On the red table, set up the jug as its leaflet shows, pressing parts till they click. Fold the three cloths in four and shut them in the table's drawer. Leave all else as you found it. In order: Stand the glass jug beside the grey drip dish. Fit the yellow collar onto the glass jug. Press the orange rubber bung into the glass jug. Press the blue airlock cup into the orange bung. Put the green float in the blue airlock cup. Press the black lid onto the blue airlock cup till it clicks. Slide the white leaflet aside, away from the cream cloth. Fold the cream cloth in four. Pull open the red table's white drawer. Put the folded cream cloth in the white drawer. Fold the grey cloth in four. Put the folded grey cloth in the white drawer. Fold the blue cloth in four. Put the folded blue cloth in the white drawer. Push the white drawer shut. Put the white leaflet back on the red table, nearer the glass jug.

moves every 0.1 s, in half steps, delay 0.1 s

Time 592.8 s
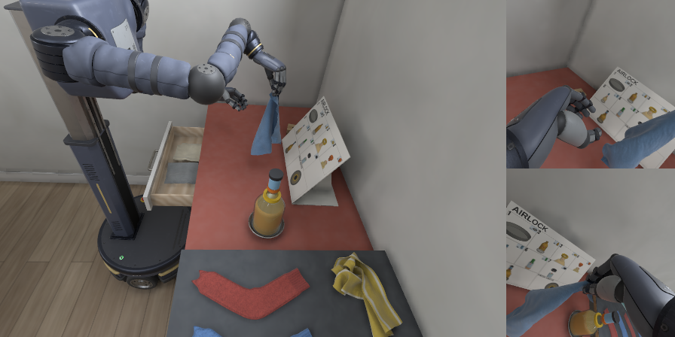C543 R528606463516596478595479477000t517545625i522556627m504550626r487547622l472549609e477574401 L498647504573541446440500420030t515475625i521431625m504431626r487430621l472429609e373644533

L479518493491492488500e462490457
L481516493493494491500e468490459
L487510495496496494500e479494469
L494506498
hold
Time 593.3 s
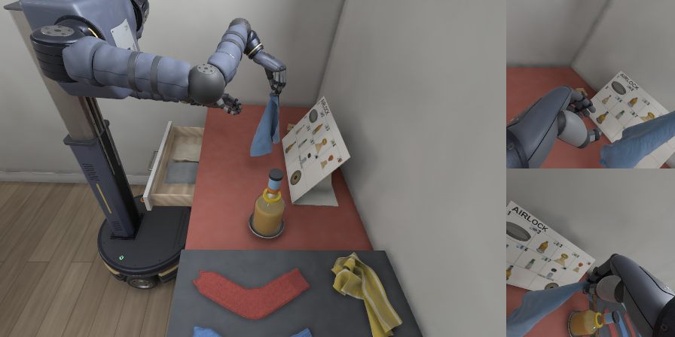C543 R528606463516596478595479477000t517545625i522556627m504550626r487547622l472549609e477574401 L493651502580531449446500416030t515475625i521431625m504431626r487430621l472429609e364642523

hold
hold
hold
hold
hold
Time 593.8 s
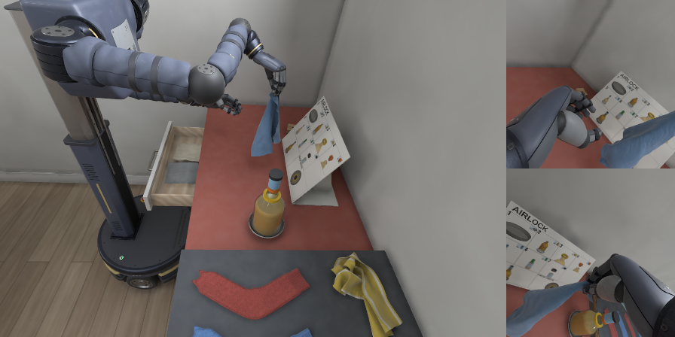C543 R528606463516596478595479477000t517545625i522556627m504550626r487547622l472549609e477574401 L493651502580531449446500416030t515475625i521431625m504431626r487430621l472429609e364642523

hold
hold
hold
hold
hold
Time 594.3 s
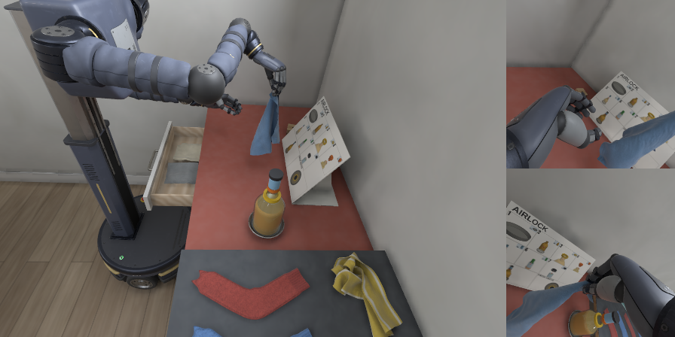C543 R528606463516596478595479477000t517545625i522556627m504550626r487547622l472549609e477574401 L493651502580531449446500416030t515475625i521431625m504431626r487430621l472429609e364642523

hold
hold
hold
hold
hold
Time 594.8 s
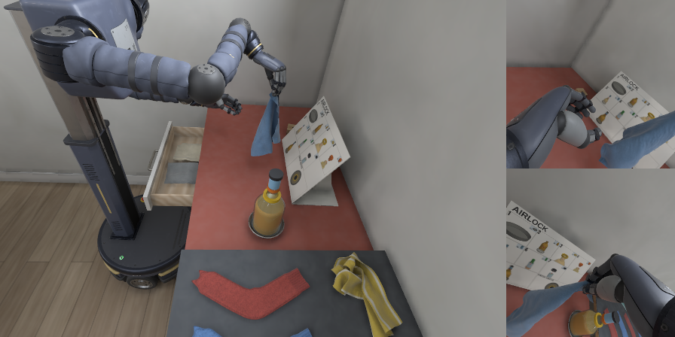C543 R528606463516596478595479477000t517545625i522556627m504550626r487547622l472549609e477574401 L493651502580531449446500416030t515475625i521431625m504431626r487430621l472429609e364642523

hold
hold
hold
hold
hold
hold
